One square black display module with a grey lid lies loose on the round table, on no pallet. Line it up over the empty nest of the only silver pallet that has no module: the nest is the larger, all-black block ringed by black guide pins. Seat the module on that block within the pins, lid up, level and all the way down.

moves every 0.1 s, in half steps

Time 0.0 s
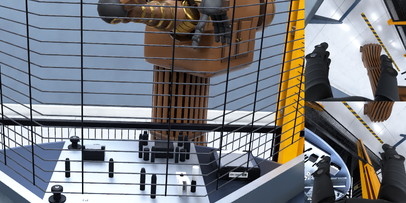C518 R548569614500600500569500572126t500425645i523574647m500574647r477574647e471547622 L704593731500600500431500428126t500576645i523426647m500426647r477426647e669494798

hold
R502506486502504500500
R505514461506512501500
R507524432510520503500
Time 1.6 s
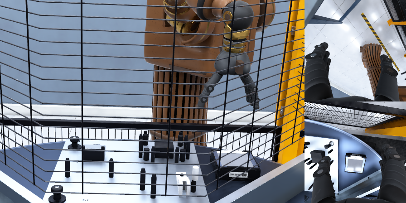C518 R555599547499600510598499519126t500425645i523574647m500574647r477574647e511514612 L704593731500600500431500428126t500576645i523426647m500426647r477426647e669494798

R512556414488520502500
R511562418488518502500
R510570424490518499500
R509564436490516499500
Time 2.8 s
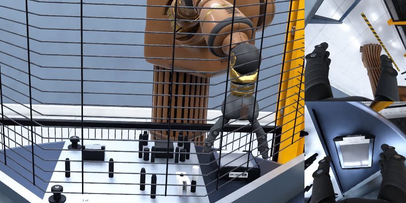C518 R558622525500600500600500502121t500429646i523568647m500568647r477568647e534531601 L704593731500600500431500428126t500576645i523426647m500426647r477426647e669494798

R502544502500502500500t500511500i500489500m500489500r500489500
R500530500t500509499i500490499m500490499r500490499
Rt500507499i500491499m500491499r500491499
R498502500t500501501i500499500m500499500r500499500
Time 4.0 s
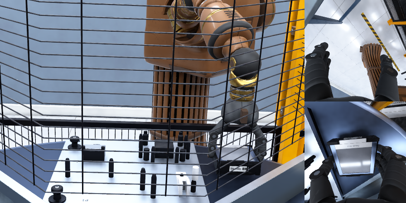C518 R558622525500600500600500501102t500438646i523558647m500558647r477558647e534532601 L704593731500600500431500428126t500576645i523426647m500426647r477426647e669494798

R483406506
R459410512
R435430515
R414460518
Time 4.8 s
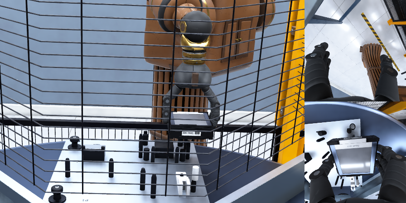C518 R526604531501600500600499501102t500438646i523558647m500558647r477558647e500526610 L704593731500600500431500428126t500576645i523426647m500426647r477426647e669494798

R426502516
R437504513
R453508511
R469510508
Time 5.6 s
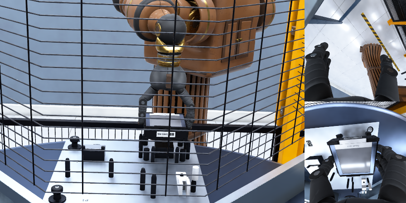C518 R513606534500600500600500501102t500438646i523558647m500558647r477558647e483539614 L704593731500600500431500428126t500576645i523426647m500426647r477426647e669494798

hold
hold
hold
R498496502 L498500502
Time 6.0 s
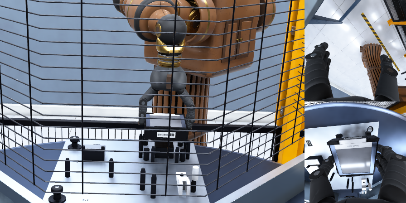C518 R513607534500600500600500501102t500438646i523558647m500558647r477558647e483538614 L705594731500600500431500428126t500576645i523426647m500426647r477426647e669494798

L497498505
L498498502
R500500500
L503500495
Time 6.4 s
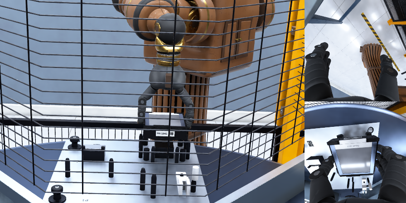C518 R512606535500600500600500501102t500438646i523558647m500558647r477558647e483539615 L704593731500600500431500428126t500576645i523426647m500426647r477426647e669494798

hold
R500500500
R500504500
R500508500
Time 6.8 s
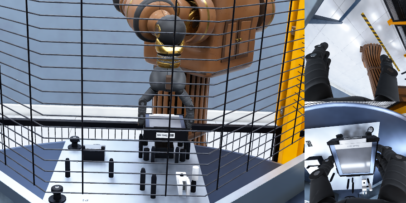C518 R512607534500600500600500501102t500438646i523558647m500558647r477558647e484538614 L704593731500600500431500428126t500576645i523426647m500426647r477426647e669493797

R500510500
R500510500 L500500500
R500510502
R500508502
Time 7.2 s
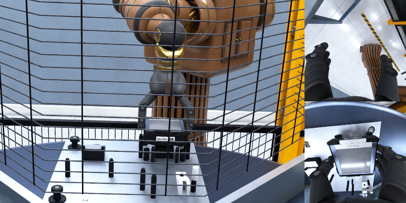C518 R513610534500600500600500501102t500438646i523558647m500558647r477558647e483540614 L704593731500600500431500428126t500576645i523426647m500426647r477426647e669494798

R500508502
R500508500
R500510500
R500510500
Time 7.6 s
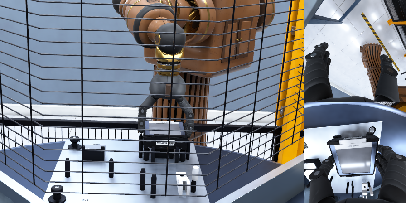C518 R513612534500600500600500501102t500438646i523558647m500558647r477558647e483540614 L704593731500600500431500428126t500576645i523426647m500426647r477426647e669494798

R500510500
R500508500
hold
R498504502
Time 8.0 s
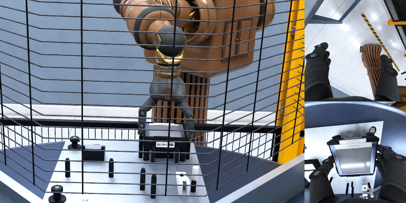C518 R513613534500600500600500501102t500438646i523558647m500558647r477558647e484540613 L704593731500600500431500428126t500576645i523426647m500426647r477426647e669494798

R498504500
hold
hold
R500502500t500526501i500485501m500486501r500485501
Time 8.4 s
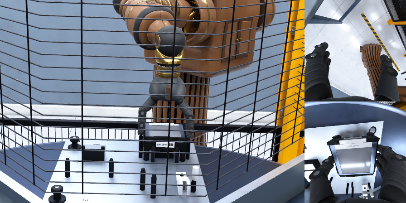C518 R513613534500600500600500501102t500438646i523558647m500558647r477558647e484541614 L704593731500600500431500428126t500576645i523426647m500426647r477426647e669494798

Rt500510502i500495501m500495501r500494501
R498498500t500499500i500501500m500501500r500501500
R498494500t500498500i500502500m500502500r500502500
R500482500t500498500i500503500m500503500r500503500
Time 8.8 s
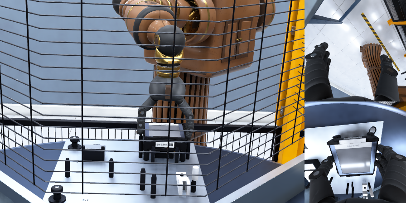C518 R512613534500600500600500501106t500435645i523560647m500560647r477560647e483541614 L704593731500600500431500428126t500576645i523426647m500426647r477426647e669494798

R500466502t500497500i500504500m500504500r500504500
R500440502t500490499i500510500m500511500r500510500
R500422502t500491500i500509501m500508501r500509501
R500424500t500494500i500508500m500509499r500507500
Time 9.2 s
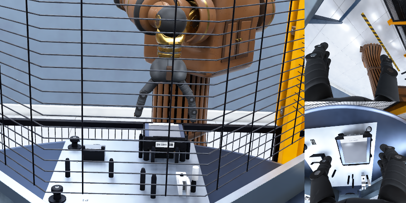C518 R513599534500600500600500501125t500427645i523570647m500570647r477570647e484536615 L704593731500600500431500428126t500576645i523426647m500426647r477426647e669494798

R500440500t500496500i500505500r500505500
R500466500
Ri500502500m500502500
hold
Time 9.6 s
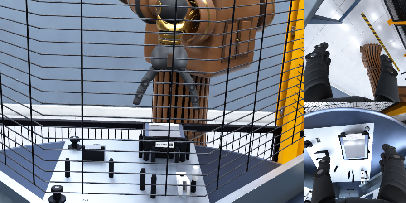C518 R513593534500600500600500501126t500424645i523574647m500574646r477574647e485532615 L704593731500600500431500428126t500576645i523426647m500426647r477426647e669494798

hold
hold
hold
hold
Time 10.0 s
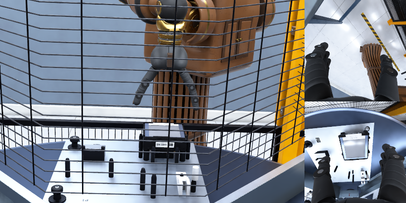C518 R513593534500600500600500501126t500424645i523574647m500574647r477574647e485532615 L704593731500600500431500428126t500576645i523426647m500426647r477426647e669494798

hold
hold
hold
hold
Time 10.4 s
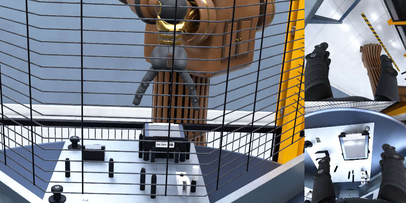C518 R513593534500600500600500501126t500424645i523574647m500574647r477574647e485532615 L704593731500600500431500428126t500576645i523426647m500426647r477426647e669494798

hold
hold
hold
hold
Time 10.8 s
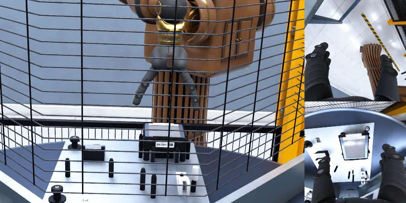C518 R513593534500600500600500501126t500424645i523574647m500574647r477574647e485532615 L704593731500600500431500428126t500576645i523426647m500426647r477426647e669494798

hold
hold
hold
hold
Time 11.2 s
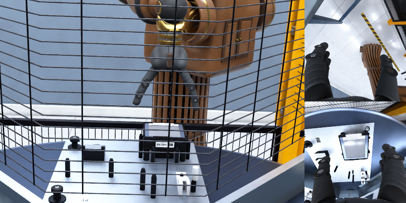C518 R513593534500600500600500501126t500424645i523574647m500574647r477574647e485532615 L704593731500600500431500428126t500576645i523426647m500426647r477426647e669494798

done
